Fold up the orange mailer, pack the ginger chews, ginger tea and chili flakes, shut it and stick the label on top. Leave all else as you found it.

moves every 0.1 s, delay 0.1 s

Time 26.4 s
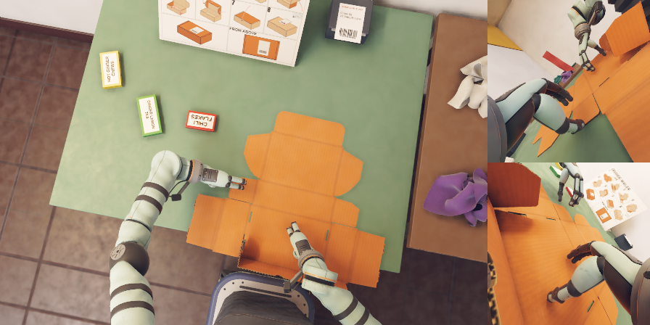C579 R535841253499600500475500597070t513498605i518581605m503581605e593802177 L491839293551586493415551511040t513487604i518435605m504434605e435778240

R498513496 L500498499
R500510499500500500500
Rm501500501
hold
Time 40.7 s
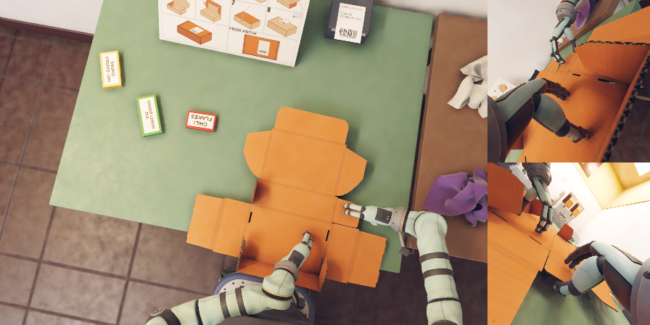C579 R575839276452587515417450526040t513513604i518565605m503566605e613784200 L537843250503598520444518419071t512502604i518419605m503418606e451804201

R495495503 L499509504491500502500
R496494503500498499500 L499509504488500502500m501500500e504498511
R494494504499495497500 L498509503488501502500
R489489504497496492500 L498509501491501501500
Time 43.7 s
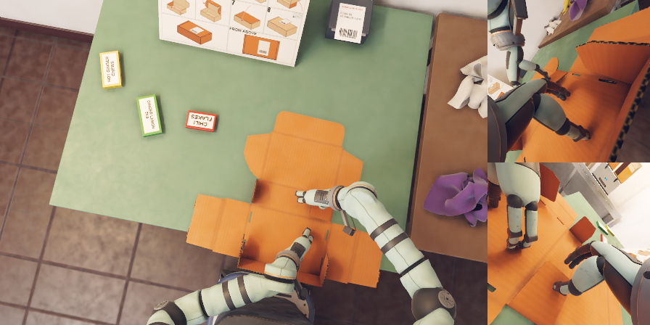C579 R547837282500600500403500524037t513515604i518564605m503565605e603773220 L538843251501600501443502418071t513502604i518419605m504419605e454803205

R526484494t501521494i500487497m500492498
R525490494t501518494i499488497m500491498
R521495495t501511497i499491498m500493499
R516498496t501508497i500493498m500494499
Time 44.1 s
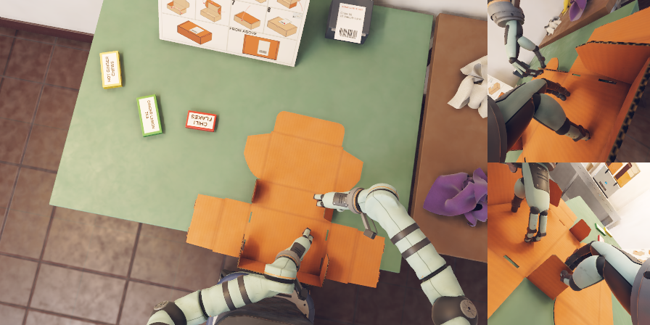C579 R558831280500600500402500522004t514537599i517550602m503556603e613770216 L538843251501600502443502418071t513502605i518419605m503419605e454803205

R510500497t501506498i500493498 Lm499503501
R507501498t501509497i500490497m500495499
R504501499t501509497i499488496m500495499 Lm499504501
R503501499t501511495i499487495m500495499
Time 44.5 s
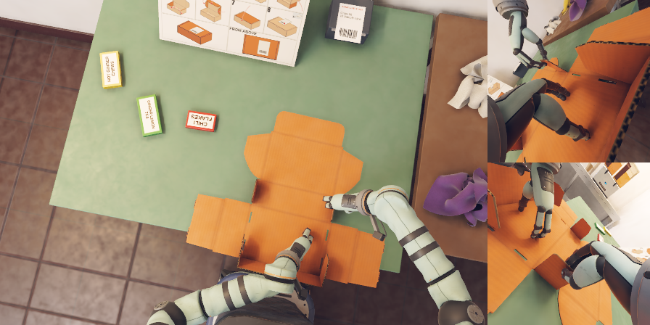C579 R562831279499600500402499522000t514539599i517549603m503551603e616769214 L538843251501600501443502418071t513502605i518419605m503418605e454803205

R503502499t501513494i500485494m500494499
R503502499t502515493i500485494
R503502499t502516492i500484494m501494498
R502503499t502519490i499483492m501493497 Lt503495500
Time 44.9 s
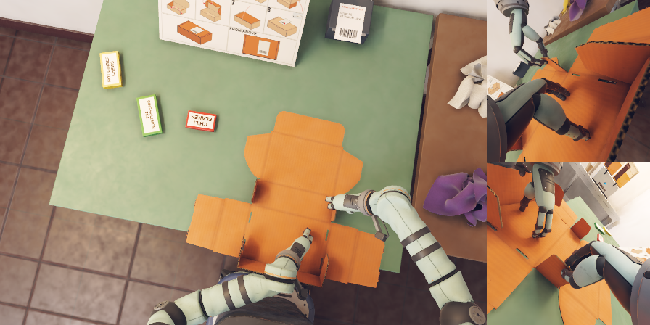C579 R563831279499600500402499522000t514538600i517548603m503549604e617769213 L538843251501600501443501418071t513502605i518419605m503419605e454803206

R501505500t503520489i498482492m501492497 Lm499505501
R499503496501499499500t502522488i496482491
R498500491503500498500
R496498484505500498500
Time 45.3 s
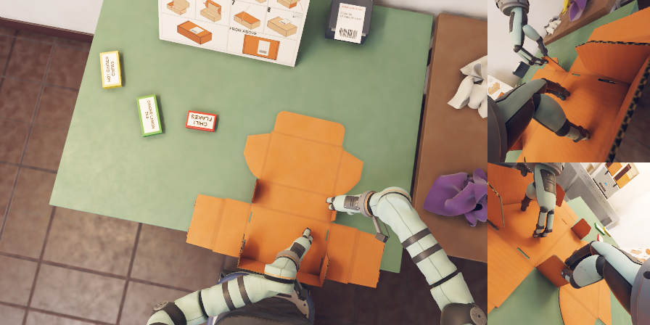C579 R563830278500600502402499522000t513539601i519548604m504549604e617769213 L538843251501600501443502418071t513502604i518419605m503418605e454803206

R494496477507500498500
R493499472507499498500 Lm499505502
R492502470507499498500 Lt502494501
R491507471507499498500t506521488i497481491
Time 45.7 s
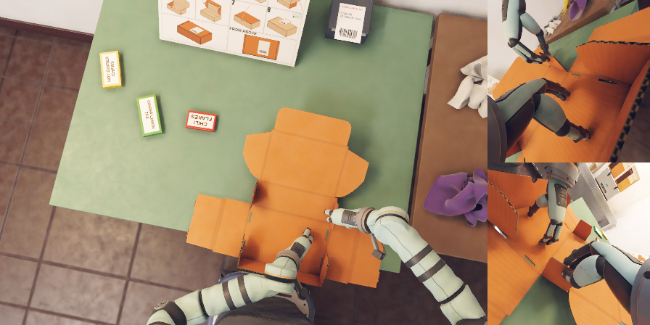C579 R562828270502599513402499522000t512539601i520548604m504549604e624769205 L538843251501600501443501418071t513502604i518419605m503419605e454803206

R491511472507499498500
R493514475507500497500
R494516479507500498500 Lt503495501
R495515484505500499500
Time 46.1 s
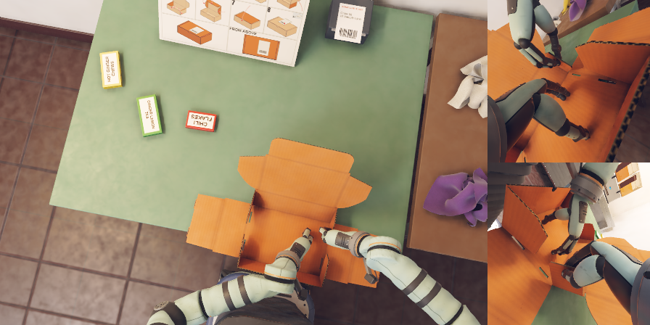C579 R559831259505597525402500522000t512539601i516548604m504548604e628773195 L538843251501600501443502418070t513501604i518419605m503418605e454803206

R496513489503500499500 Lm500507501
R498512494502499499500 Lt503496501
R501512496
R502510499
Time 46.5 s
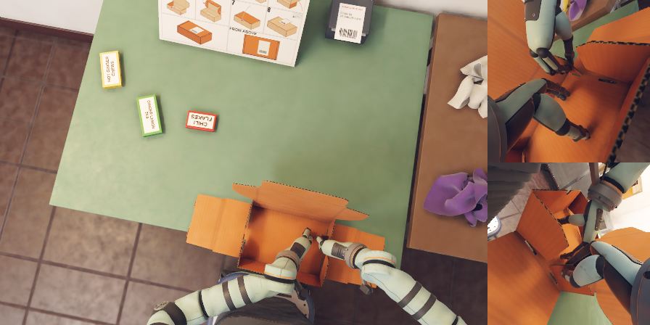C579 R558836255506595531402499521000t514539601i515548604m504548603e628777189 L538843251501600501443501418070t513502604i518419605m504418605e454803206

hold
hold
L497486500t502496501i500502500m499506501
R501504503 L495464501t500493500i500507500m500508500e501501500
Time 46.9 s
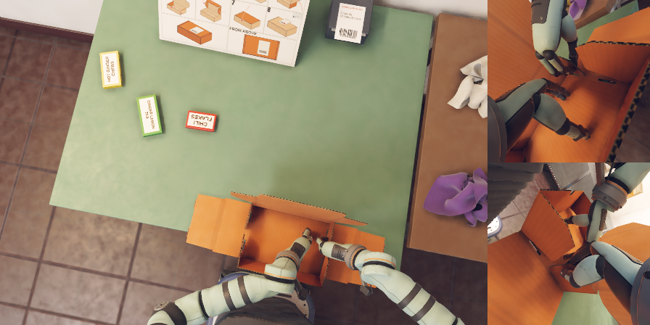C579 R558837254506595531402499521000t514538601i516548604m504548603e628777188 L537843250500600501443501418068t514500605i518419605m503420606e454803206

R500503501t504522487i501480490 L492451505501498499500t498490499i500513500m500509499e497496512
L488450506502496499500i500512500m500512499e491491524
L484450507502496499500t499490500i500512500m500512500e490489528
L482451508502496499500t500495500i500504500m500502500e495493519
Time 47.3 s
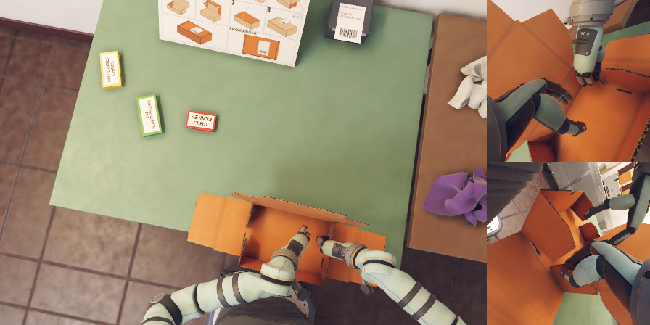C579 R558837255506595531402499521000t515538601i517548604m504548603e628777189 L533823253502600503447503415045t513490604i518432605m503433605e452801210

Rt503522487m500494498 L481451509502496500500t501481497i500512498m500505499e502496510
L481451509502496500500t500499500i500503500m500503500e504494513
L482451509502496499500t500499500i500502500m500502500e507493515
L482451509502496499500t501489498i500508499m500506499e508490520
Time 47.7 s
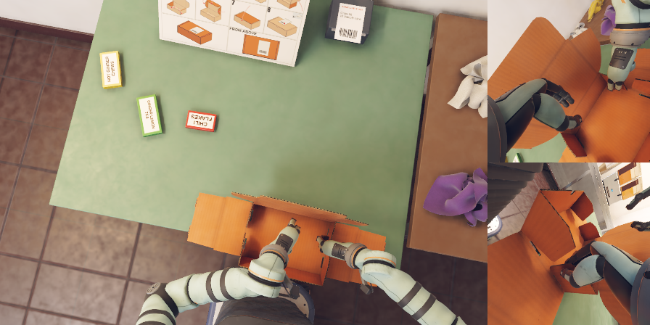C579 R558837255506595531402499521000t515538601i517548604m504548604e628777189 L525802257503600506453507412028t513480604i518441605m503438605e451798217

L483451510502496500500t500501500i500499500m500501500e508486526
L485452513502496500500e512483527
L491453520502496500500i500495501e511476534
L497455527503496499500e511471538
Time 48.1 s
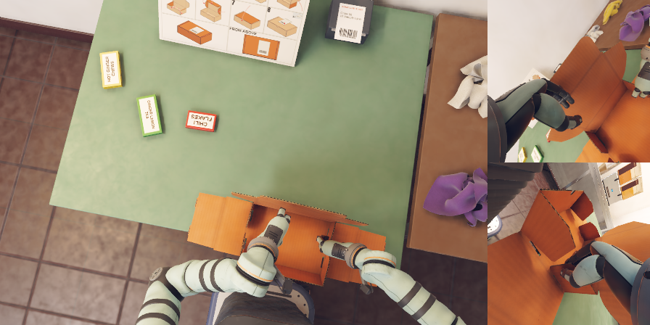C579 R558837255506595531402499521000t515538601i517548604m504548604e628777189 L518781262504600509459510409027t513480604i518441605m503440605e455793226

L501458531503496499500e508467538
L502466531502496499500e497462539
L502494525502497500500e483477522
L501523517502498499500t500498500i500503500m500502500e479500499
